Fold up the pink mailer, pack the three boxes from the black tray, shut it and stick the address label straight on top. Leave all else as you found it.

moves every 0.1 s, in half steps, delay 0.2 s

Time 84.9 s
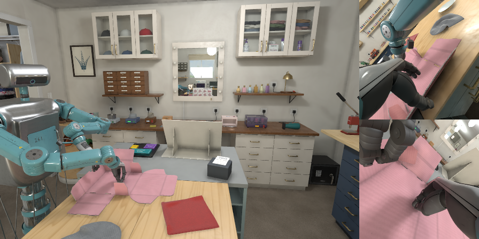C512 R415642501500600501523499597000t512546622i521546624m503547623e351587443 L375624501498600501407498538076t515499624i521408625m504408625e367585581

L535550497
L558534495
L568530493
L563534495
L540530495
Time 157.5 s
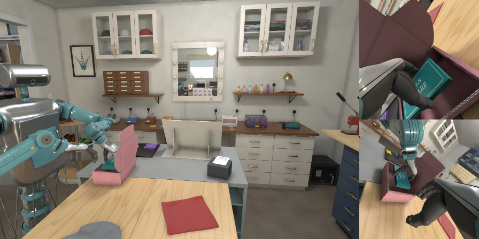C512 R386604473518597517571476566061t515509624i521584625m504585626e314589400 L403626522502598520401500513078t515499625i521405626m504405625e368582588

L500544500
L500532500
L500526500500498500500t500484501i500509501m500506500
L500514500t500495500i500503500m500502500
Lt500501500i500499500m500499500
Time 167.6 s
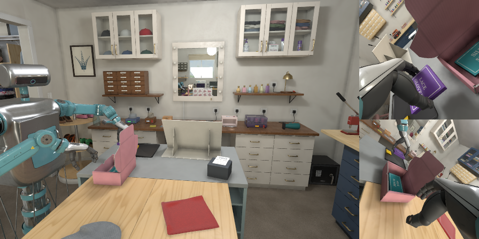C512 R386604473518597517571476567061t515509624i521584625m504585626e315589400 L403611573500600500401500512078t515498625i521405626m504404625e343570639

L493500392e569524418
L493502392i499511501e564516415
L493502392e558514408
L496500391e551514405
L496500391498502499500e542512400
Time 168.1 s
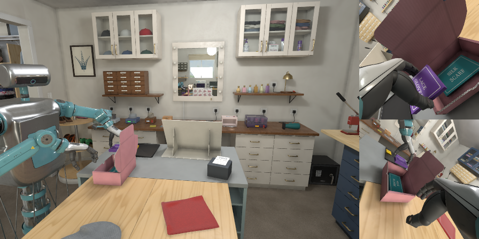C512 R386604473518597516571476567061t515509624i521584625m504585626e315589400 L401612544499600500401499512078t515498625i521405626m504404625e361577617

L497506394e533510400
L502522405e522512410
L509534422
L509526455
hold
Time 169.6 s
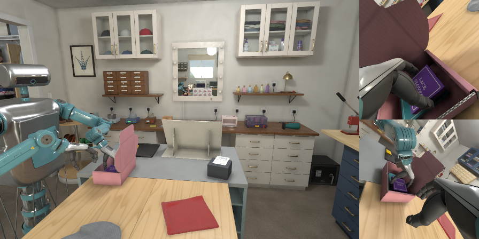C512 R386604473518597517571476566061t515509624i521584625m504585626e314589400 L402633515500600500401500513078t515498625i521405626m504404625e365588592

L500506500t500501500i500499500m500499500
Lt500501500i500499500m500499500
Lt500501500i500498500m500498500
Lt500501500i500498500m500498500
Lt500505500i500496500m500494500
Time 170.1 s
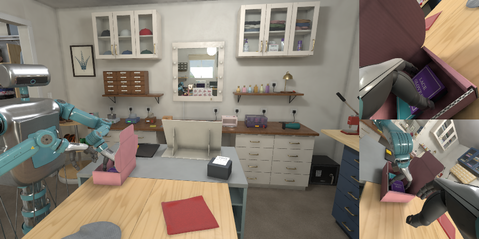C512 R386604473518597517571476566061t515509624i521584625m504585626e315589400 L402636515500600500401500513083t515501625i521402625m504402625e365589592

Lt500507500i500496500
Lt500506499
Li500499500
hold
Lt500501500
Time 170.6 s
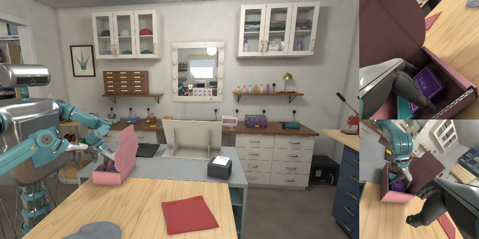C512 R386604473518597517571476566061t515509624i521584625m504585626e315589400 L402636515500600500401500513096t515509624i521397625m504397625e365589592

hold
hold
hold
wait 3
L497454501
L496410505t500497500i500501500m500503500
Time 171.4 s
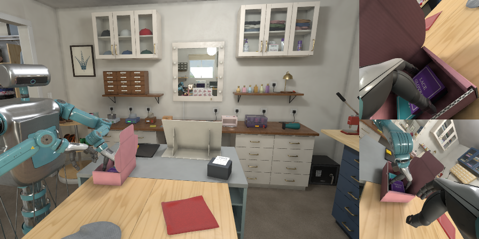C512 R386604473518597517571476566061t515509624i521584625m504585626e315589400 L402636515500600500401500513096t515510624i521397625m504397625e365589592

L497396523501508498500t500495500i500504500m500505500
L499410544503516499500t500494500i500505500m500505500e510450552
L501440570504526497500t500495500i500505500m500505500
L505470589504534497500t500496501i500502500m500502500
L505488598504538497500t500490501i500506501m500504500
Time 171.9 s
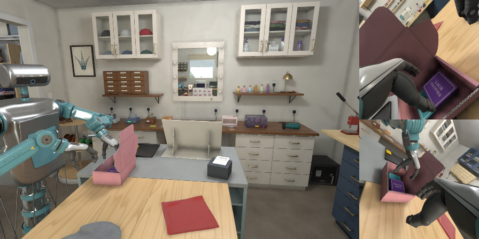C512 R386604473518597517571476566061t515509624i521584625m504585626e314589400 L402615522501600500402501521086t515504624i521402625m504402625e367580597

L505496598504538497500t500499500i500501500m500501500
L506498597504538497500t500502500
L506496597504536497500
L508496597504536497500e434464584
L508496597504538497500
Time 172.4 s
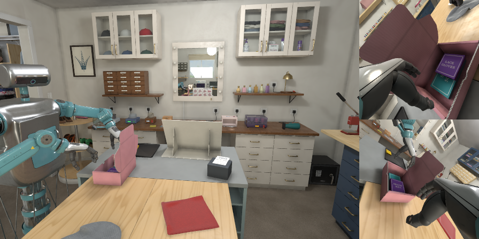C512 R386604473518597517571475566061t515509624i521584625m504585626e314589400 L403612550505600503417503556081t515501625i521405626m504405625e352573630

L506496597504538497500
L504498596504538497500
L504500596502538496500
L503502593504538497500
L502504590504538497500
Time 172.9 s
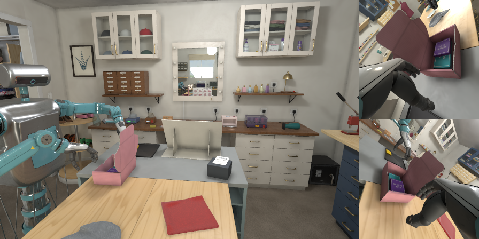C512 R386604473518597517571476566061t515509624i521584625m504585626e314589400 L405611576510599502441504581082t515501625i521405626m504405625e336565645

L503506589504538497500
L502506588504538495500
L502506588504538495500
L502506586504538497500
L502508588504538497500
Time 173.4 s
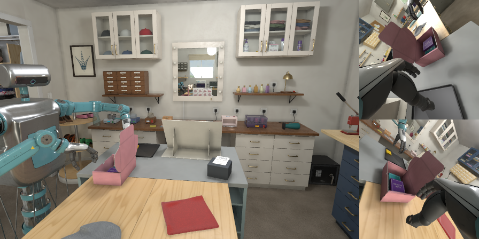C512 R386604473518597517571476566061t515509624i521584625m504585626e315589400 L406613600514599501472503596082t515501625i521405626m504405625e329563649

L502520590504538495500
L505532594504534495500
L505552589503522499500
L505564576503512499500e528516485
L505546545504506500500
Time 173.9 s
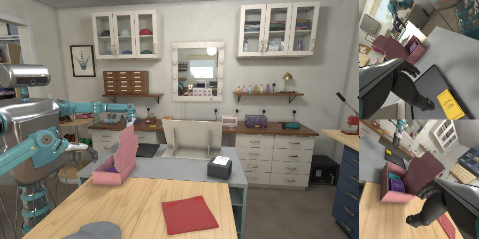C512 R386604473518597517571476566061t515509624i521584625m504585626e315589400 L407618622517598498501502600082t515501625i521405625m504405625e331565647

L502518514
L500504500
hold
L502504501t500504500i500496500m500496500
L501532503t500505500
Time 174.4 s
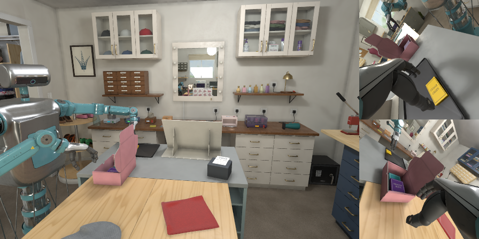C512 R386604473518597517571476566061t515509624i521584625m504585626e315589400 L407625630517598499505500600082t515501625i521405625m504405625e335567645

L501560503500502500500i500497500
L501562503
L501548503
L499534502
L500526500
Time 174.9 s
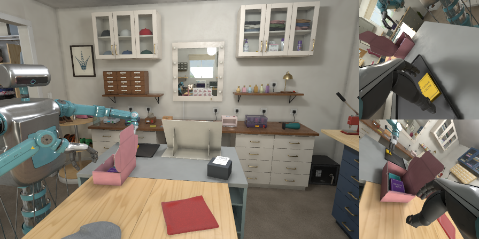C512 R386604473518597517571476566061t515509624i521584625m504585626e315589400 L407637631517598499506500600091t515507625i521400625m504401625e338572642

L500514500
L500506500
hold
Lt500499500i500502500m500503500
Lt500494500i500508500m500509500
Lt500490500i500511500m500512500
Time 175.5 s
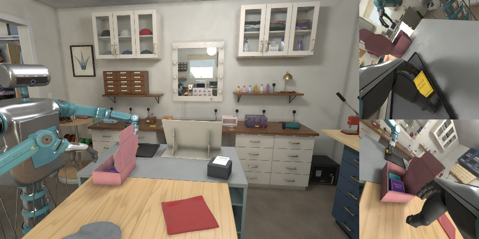C512 R386604473518597517571476566061t515509624i521584625m504585626e315589400 L407641631517598499506500600090t515506625i521401626m504401625e338574641

Lt500491499i500511500m500512500
Lt500491499i500510500m500506500
Lt500491500i500504500m500505500
Lt500497500i500501500m500501500
Lt501491501i500505500m500504500
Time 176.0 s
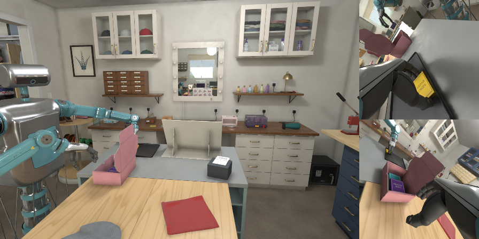C512 R386604473518597517571476566061t515509624i521584625m504585626e315589400 L407641631517598499506500600067t515496624i521414626m504414625e338574641

Lt501483500i500510500m500506499
Lt501481499i500512499m500507499
Lt501481499i500512499m500508499
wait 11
L502456501
L501412498
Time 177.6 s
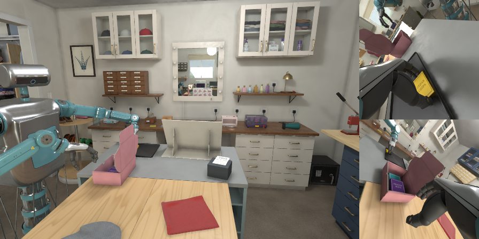C512 R386604473518597517571476566061t515509624i521584625m504585626e315589400 L407641631517598499506500600064t515494625i521415625m504415625e338574641

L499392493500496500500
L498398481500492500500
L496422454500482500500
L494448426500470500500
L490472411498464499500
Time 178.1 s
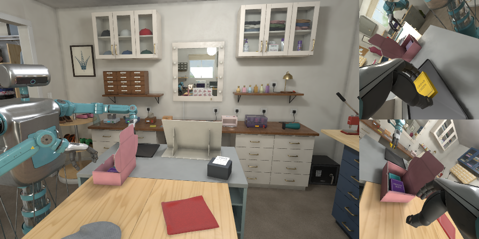C512 R386604473518597517571476566061t515509624i521584625m504585626e315589400 L407618628518598500501499600064t515494625i521415625m504415625e334566646

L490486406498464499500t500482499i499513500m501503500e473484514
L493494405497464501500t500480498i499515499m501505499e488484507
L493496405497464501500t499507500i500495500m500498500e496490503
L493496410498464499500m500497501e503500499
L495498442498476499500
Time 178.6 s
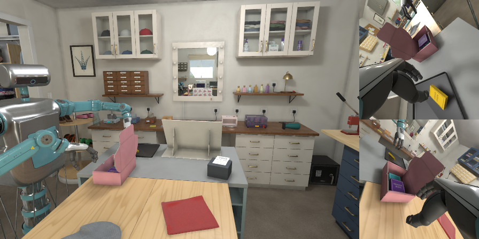C512 R386604473518597517571476566061t515509624i521584625m504585626e315589400 L405613602516598507466499594038t515477624i521427625m504422624e327561650

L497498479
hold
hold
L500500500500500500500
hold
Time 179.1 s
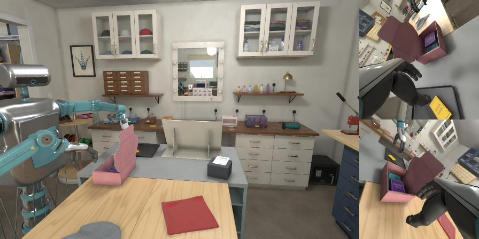C512 R386604473518597517571476567061t515509624i521584625m504585626e315589400 L404612594516598508456500590053t515487624i521419625m504419626e327561650

hold
L503504504499498502500t501502500i500498500m500498500
L515524523496490507500t501508500i500492500m500493500
L527546545491480513500t500513500i500487500m500487500
L533556554488476516500t500512500i500488500m500488500
L534558553490476515500
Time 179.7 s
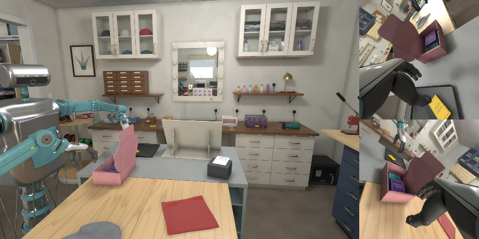C512 R386604473518597517571476566061t515509624i521584625m504585626e315589400 L405614596513599507453500588059t515490624i521416625m504416626e328562650

L525566539494482513500
L514576525496488507500
L507568512
L503552504500498500500
L500538500
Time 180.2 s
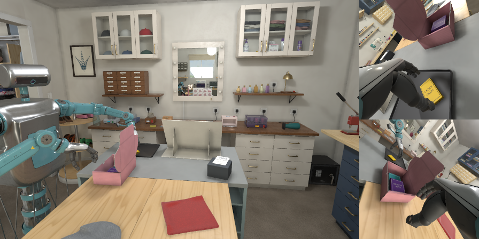C512 R386604473518597517571476566061t515509624i521584625m504585626e315589400 L412633608500600500438500578082t515502624i521405625m504404626e333569646

L500530500
hold
L500504500
hold
Lt500497500i500504500m500502500
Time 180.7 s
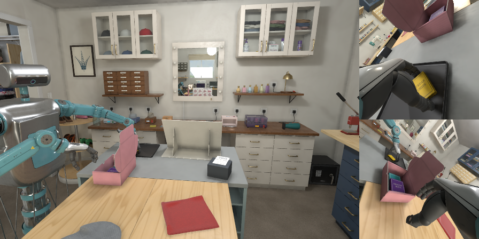C512 R386604473518597517571476566061t515509624i521584625m504585626e315589400 L412641608500600500437500578082t515502624i521405625m504404626e334572645

Lt500491500i500509500m500508500
Lt500488500i500513500m500512500
Lt500489500i500506500m500512500
Lt500501500i500500501m500505500
Lt500495500i500504500m500500499
Lt500486500i500510500m500503500
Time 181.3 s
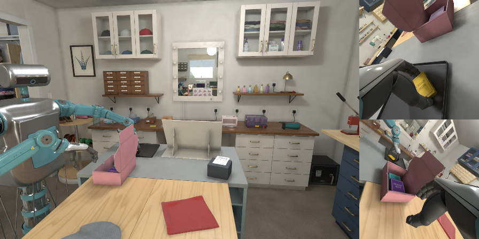C512 R386604473518597517571476566061t515509624i521584625m504585626e315589400 L412641608500600500437500578066t515494624i521413625m504413626e334572645

Lt501477498i500514499m500505499
Lt501477498i499514499m500507499
Lt501477498i499515499m500508499
Li499516499
hold
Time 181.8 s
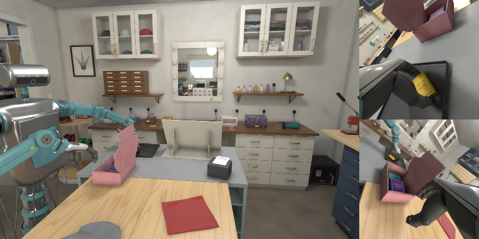C512 R386604473518597517571476566061t515509624i521584625m504585626e315589400 L412641608500600500437500578064t515493624i521414626m504413625e334572645

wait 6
L500458500
L500416500
L498398495500498500500
L495404487500496500500
L489418463500488500500
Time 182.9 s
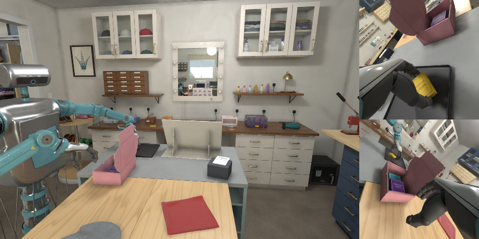C512 R386604473518597517571476566061t515509624i521584625m504585626e315589400 L412630608500600500437500578064t515493624i521414626m504413625e332567647

L482438438500478500500e492474507
L473460418500470500500
L470480407497466501500
L472490402497466501500
L478492400497466501500
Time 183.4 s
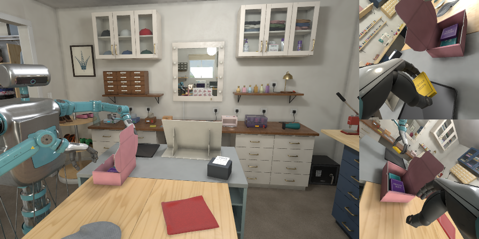C512 R386604473518597517571476566061t515509624i521584625m504585626e315589400 L408613596500600501426500568064t515493624i521414626m504413625e330562649

L482494400498466499500
L489498401498468499500
L494500399500470500500e576524440
L498502399500470500500e582522424
L499502397500472500500e580524414
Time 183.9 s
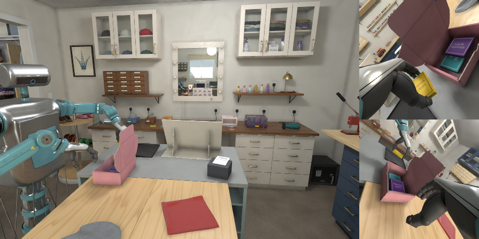C512 R386604473518597516571476567061t515509624i521584625m504585626e315589400 L403611567500600500408500540064t515493624i521414626m504413625e346568638

L500506400499472502500e573526406
L507522412500476500500e557530407
L513534428500480500500e540526419
L510526458498488499500
hold
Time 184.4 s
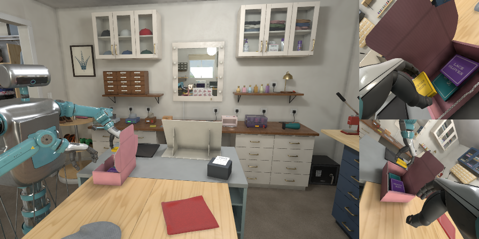C512 R386604473518597516571476566061t515509624i521584625m504585626e315589400 L403614543500600500402500518064t515493624i521414626m504414625e361573619

hold
hold
L503540499
L505578498
L503582499
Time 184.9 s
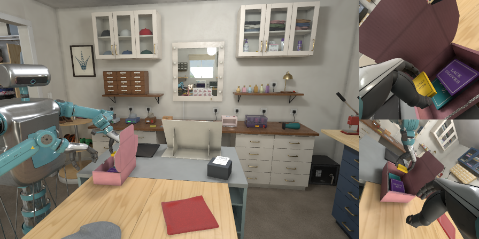C512 R386604473518597517571476567061t515509624i521584625m504585626e315589400 L404617538500600499401500513064t515493624i521414626m504414625e363575613

L502562501
L500546500
L498532499500500500500t502483499i500511499m500506499
L500516500t501494500i500504500m500502500
L500506500t500501500i500499500m500499500
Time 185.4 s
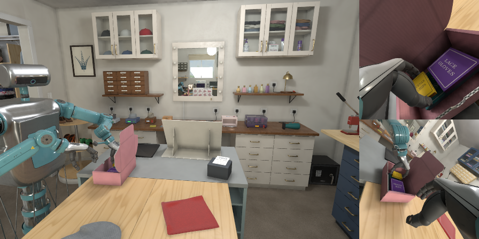C512 R386604473518597517571476566061t515509624i521584625m504585626e315589400 L405635538500600500401500513064t515493624i521414626m504413625e360585612

Lt499501500i500499500
Lt499501500i500498500m500498500
Lt500501500i500498500m500497500
Lt500505500i500494500m500494500
Lt500505500
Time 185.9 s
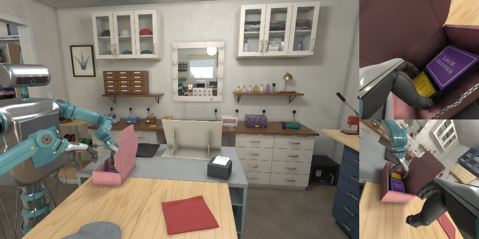C512 R386604473518597517571476566061t515509624i521584625m504585626e315589400 L405636537500600500401500513068t515496624i521412625m504412625e360585612

hold
hold
hold
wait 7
L497454501e512474503
R501498503500502500500t500503500i500497500m500497500 L495410502t500497500i500503500m500503500e516454508
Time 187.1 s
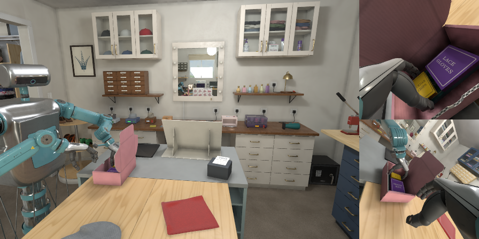C512 R386604473518597517571476566061t515509624i521584625m504585626e315589400 L405636538500600500401500513079t515501624i521406625m504406625e360585612

R504490520501514498500t500509500i500492500m500491500 L494394513501506498500t500495500i500505500m500505500e510448521
R507480539502528496500t500512500i500488500m500488500 L492402525499514497500t500495500i500505500m500505500e498452537
R511474550500534496500t500511500i500488500m500488500 L492432543495524496500t500495500i500505500m500505500e476462562
R513472551500536496500t500503500i500495500m500494500 L492462556495532493500t500495500i500505500m500505500
R513472551502536496500t500503500i500497500m500496500 L491478563495536491500t500499500i500501500m500501500
